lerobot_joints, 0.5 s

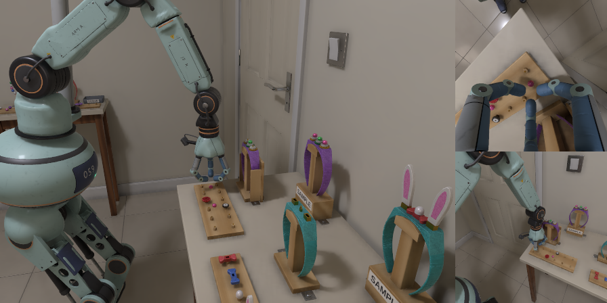R joints 0 40 108 1 25 -38, 458 4 43, 1 0 -100, 79 61 1, 20, tips 0 -18 133, 16 9 133, -16 9 132. Torso joints 279. Base. Camera 596 -917 526, -8 92 -39, 100 9 -1
{"j1.pos": -0.3, "j2.pos": 39.5, "j3.pos": 107.8, "j4.pos": 0.6, "j5.pos": 24.6, "j6.pos": -38.0, "grip.pos": 14, "thumb_x.pos": 0.0, "thumb_y.pos": -18.2, "thumb_z.pos": 132.9, "index_x.pos": 16.1, "index_y.pos": 9.0, "index_z.pos": 132.9, "middle_x.pos": -15.7, "middle_y.pos": 8.6, "middle_z.pos": 132.2, "t1.pos": 278.8, "forward.pos": 0.0, "left.pos": 0.0, "turn_left.pos": 0.0}

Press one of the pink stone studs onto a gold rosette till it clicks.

{"j1.pos": -0.3, "j2.pos": 42.0, "j3.pos": 107.4, "j4.pos": 0.6, "j5.pos": 22.6, "j6.pos": -37.9, "grip.pos": 14, "thumb_x.pos": 0.0, "thumb_y.pos": -18.1, "thumb_z.pos": 132.9, "index_x.pos": 16.0, "index_y.pos": 8.9, "index_z.pos": 133.0, "middle_x.pos": -15.6, "middle_y.pos": 8.5, "middle_z.pos": 132.2, "t1.pos": 278.8, "forward.pos": 0.0, "left.pos": 0.0, "turn_left.pos": 0.0}
